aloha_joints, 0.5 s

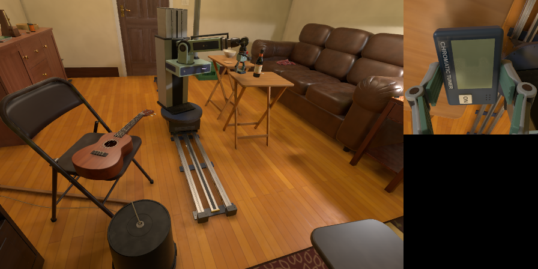R joints -39 100 17 12 0 -100 44, 422 306 721, 0 1 -100, -9 -100 -1, 65. Torso joints 372. Base. Camera 1547 -1006 1165, -64 54 -55, 61 79 7
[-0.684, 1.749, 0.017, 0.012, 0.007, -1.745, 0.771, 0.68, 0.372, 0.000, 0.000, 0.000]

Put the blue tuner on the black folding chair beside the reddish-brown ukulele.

[-0.335, 1.759, 0.011, 0.007, 0.002, -1.755, 0.498, 0.58, 0.372, 0.000, 0.000, 0.000]
